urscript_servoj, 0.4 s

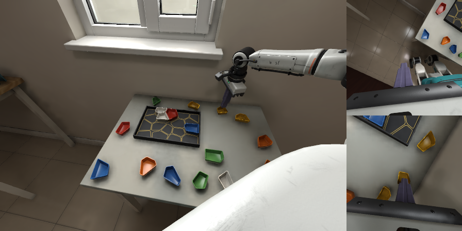R joints 103 71 -117 83 -89 72 -60, 478 -517 56, 9 -7 -99, 94 -33 10, 0. L joints -6 128 32 117 -46 90 -140, 326 297 321, 0 0 -100, 0 -100 0, 0. Torso joints 324. Base. Head -28 46. Camera 141 -38 514, 62 -33 -72, -47 -88 0
servoj([1.7967, 1.2449, -2.0469, 1.4434, -1.5482, 1.2491, -1.0397]) # right
rq_move(255) # right
servoj([-0.1048, 2.2278, 0.5522, 2.0462, -0.8103, 1.5792, -2.4368]) # left
rq_move(255) # left
set_torso([0.324])
set_base([0.000, 0.000, 0.0000])
set_head([-0.4864, 0.8011])

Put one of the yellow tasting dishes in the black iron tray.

servoj([1.7359, 1.2211, -2.0513, 1.4075, -1.5262, 1.1970, -1.0468]) # right
rq_move(253) # right
rq_move(254) # left
set_base([0.000, 0.000, 0.0001])
